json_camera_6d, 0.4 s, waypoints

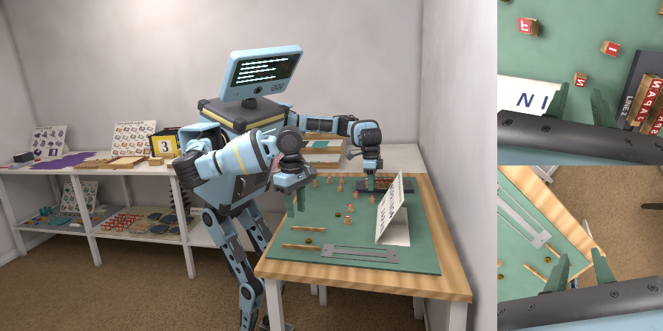R 135 128 980, 12 95 29, -74 28 -61, 36. L 509 84 1422, 11 95 28, 42 -30 85, 36. Base. Camera 633, -11 -95 -29
{"right": {"position": [0.135, 0.128, 0.980], "rotation": [0.663, 0.144, -0.735, -0.739, 0.280, -0.612], "gripper": 0.036}, "left": {"position": [0.509, 0.084, 1.422], "rotation": [-0.899, -0.020, 0.438, 0.423, -0.301, 0.854], "gripper": 0.036}, "base": [0.000, 0.000, 0.000]}

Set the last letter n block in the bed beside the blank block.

{"right": {"position": [0.135, 0.128, 0.980], "rotation": [0.663, 0.144, -0.735, -0.739, 0.280, -0.612], "gripper": 0.036}, "left": {"position": [0.519, 0.131, 1.435], "rotation": [-0.899, -0.021, 0.438, 0.424, -0.302, 0.854], "gripper": 0.036}, "base": [0.000, 0.000, 0.000]}
